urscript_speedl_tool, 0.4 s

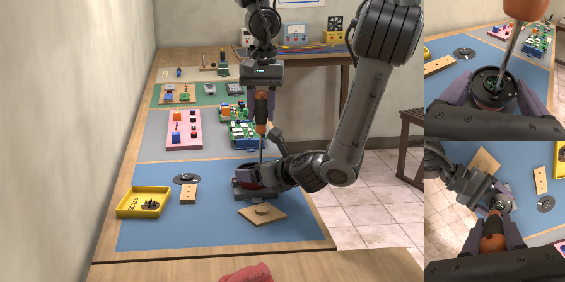R 100 341 1133, -2 100 3, -98 -2 19, 33. L 87 487 1152, -48 31 82, 86 0 51, 81. Base. Camera 544, -1 33 94, 100 4 0

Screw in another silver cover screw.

speedl(in_tool([0.000, 0.002, 0.000, 0.04, -0.03, 2.23]), a=5) # right
rq_move(202) # right
speedl(in_tool([0.000, 0.000, 0.000, 0.00, 0.00, 0.00]), a=5) # left
rq_move(60) # left
set_base([0.000, 0.000, 0.000])
